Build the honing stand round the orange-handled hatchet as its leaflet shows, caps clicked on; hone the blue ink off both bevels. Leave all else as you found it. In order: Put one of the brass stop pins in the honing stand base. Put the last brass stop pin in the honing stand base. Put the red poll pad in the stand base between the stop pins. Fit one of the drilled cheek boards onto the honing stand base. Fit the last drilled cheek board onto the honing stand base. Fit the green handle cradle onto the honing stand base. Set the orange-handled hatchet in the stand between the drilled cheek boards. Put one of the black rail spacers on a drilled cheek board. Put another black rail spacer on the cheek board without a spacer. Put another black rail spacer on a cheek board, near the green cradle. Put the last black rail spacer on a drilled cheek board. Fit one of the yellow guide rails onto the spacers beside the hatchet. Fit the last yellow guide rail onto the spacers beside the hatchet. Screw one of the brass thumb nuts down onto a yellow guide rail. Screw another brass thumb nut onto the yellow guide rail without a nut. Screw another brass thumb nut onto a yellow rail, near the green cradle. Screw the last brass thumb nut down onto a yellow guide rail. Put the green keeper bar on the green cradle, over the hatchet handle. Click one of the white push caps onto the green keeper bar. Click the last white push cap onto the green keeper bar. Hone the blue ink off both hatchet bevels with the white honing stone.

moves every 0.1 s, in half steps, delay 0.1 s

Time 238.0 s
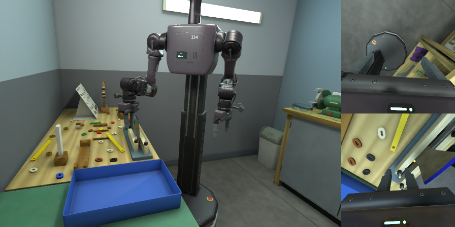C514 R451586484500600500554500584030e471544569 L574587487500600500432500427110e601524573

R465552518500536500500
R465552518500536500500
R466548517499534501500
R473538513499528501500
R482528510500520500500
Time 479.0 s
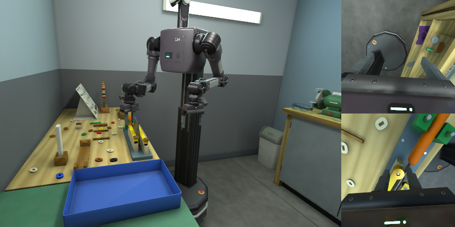C514 R444594533500600500546500589038e467544617 L538587514500600500412500452110e590524588

R501500503500402500500
R501498503500402500500
R502498501500400500462
R502500501500400500500
R501500503500408500500
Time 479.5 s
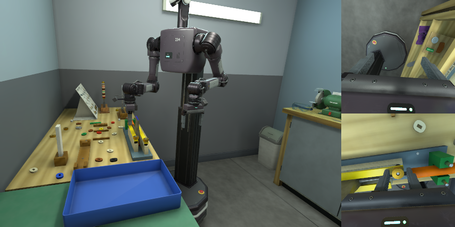C514 R445594533500600500454499589038e471545618 L538587514500600500412500452110e590524588

R501498503501444498500
hold
R499498502500498500500
hold
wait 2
R499498502500544500500
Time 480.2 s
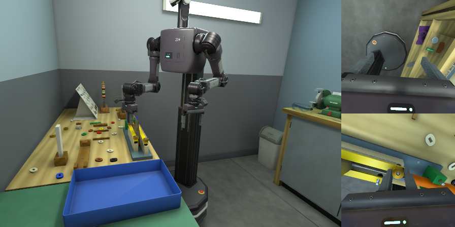C514 R445594533500600501433499574026e472545618 L539587514500600500412500452110e590524587

R499498502499586502500
R499498502499598502500
R499498502499598502500
R499498502500600500500
R499498502500600500500
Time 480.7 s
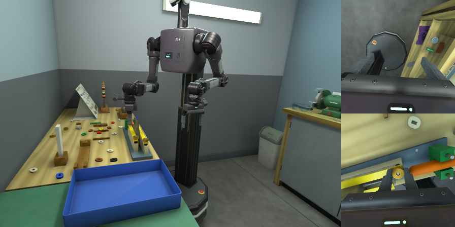C514 R445594533500600500506500600026e468544617 L539587514500600500412500452110e590524587

R501498503499598502500
R501498503499598502500
R501498503502598501500
R499498502500592500513
R499498502499556502500
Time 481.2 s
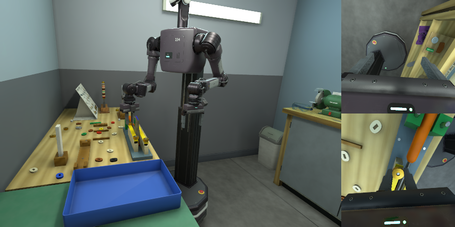C514 R445594533500600500584499554025e464544615 L538587514500600500412500452110e590524588

R499498502502510501500
R501498503500458500500
R501498503500418500500
R502498501500404500500
R502498501500402500500
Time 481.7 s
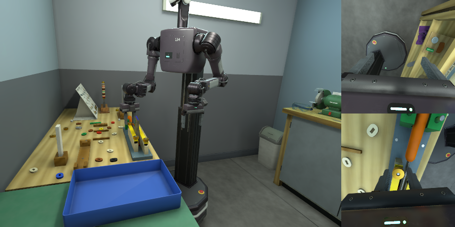C514 R444594533500600501568500573038e465544616 L538587514500600500412500452110e590524588

R503500504500400500500
R501500503500400500500
R502500501501402498500
R500498500499402497462
R500498500498402499500
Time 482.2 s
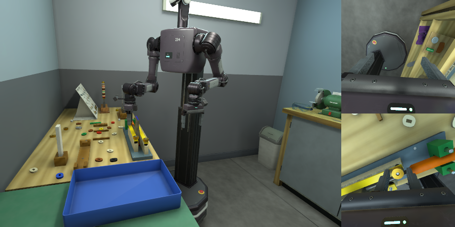C514 R444594533500600501471500596038e470545618 L538587514500600500412500452110e590524588

R502500501500408500500
R501500503500442500500
hold
hold
hold
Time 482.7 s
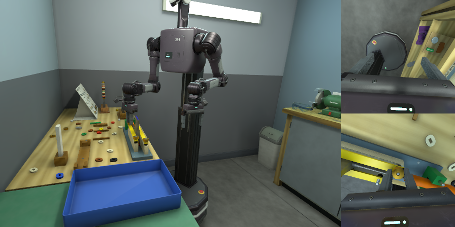C514 R444594532500600500432500574026e472545618 L539587514500600500412500452110e590524587

hold
hold
R501500503500542500500
R501500503500584500500
R501500503500598500500
R501500503500600500500
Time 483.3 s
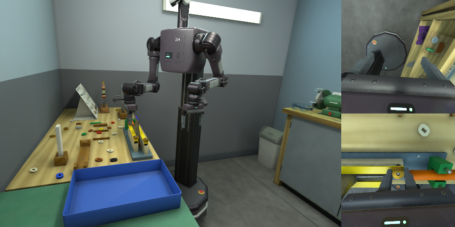C514 R444594533500600500477500597026e470545618 L539587514500600500412500452110e590524588

R501498503500600500500
R501498503500598500500
R501498503500598500500
R501498503502600501500
R501498503502598501500
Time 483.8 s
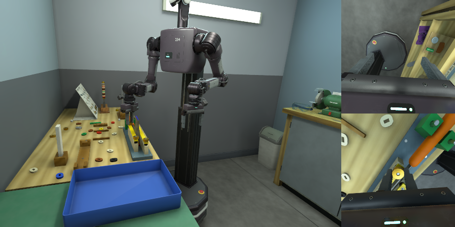C514 R444594533500600500566500575026e465544616 L539587514500600500412500452110e590524588

R501498503500590500512
R499498502500556500500
R499498502500512500500
R499498502500458500500
R499498502500418500500
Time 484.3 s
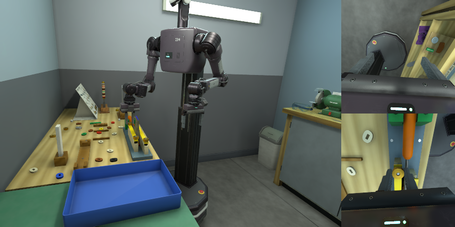C514 R444594533500600500585499552038e464544615 L539587514500600500412500452110e590524588

R502500501500402500500
R502498501500400500500
R502498501500400500500
R502500501500402500500
R501500503500402500500
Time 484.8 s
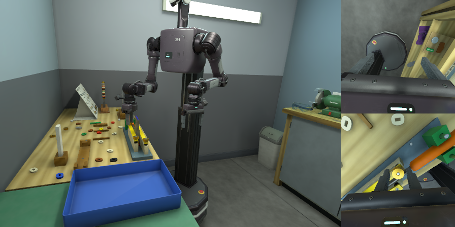C514 R445594533500600501498499600038e468544618 L538587514500600500412500452110e590524588

R501498503498400499462
R502498501499400497500
R502500501500410500500
R500500500500444500500
R499500502500480500500
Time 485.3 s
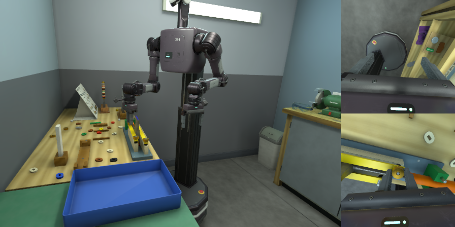C514 R445594533500600500433500574027e472545618 L539587514500600500412500452110e590524587

hold
hold
hold
hold
R499500502500544500500
R499500502500586500500
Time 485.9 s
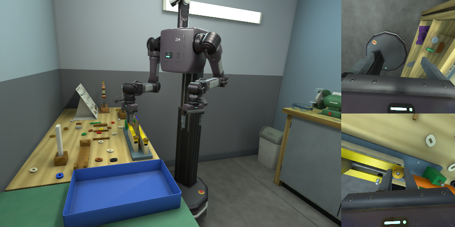C514 R445594533500600500442500581027e472545618 L539587514500600500412500452110e590524587

R499498502500598500500
R499498502500598500500
R499498502499600502500
R499498502501600503500
R499498502502600501500
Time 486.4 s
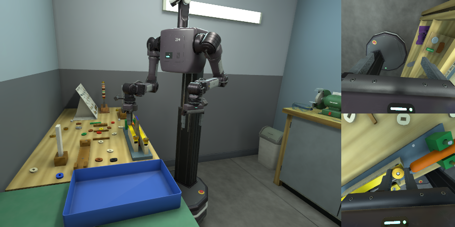C514 R445594532500600500532500595027e467544617 L539587514500600500412500452110e590524587

R499498502500600500500
R499498502500598500500
R499498502500590500511e486498493
R498498504500556500500
R498498504500510500500
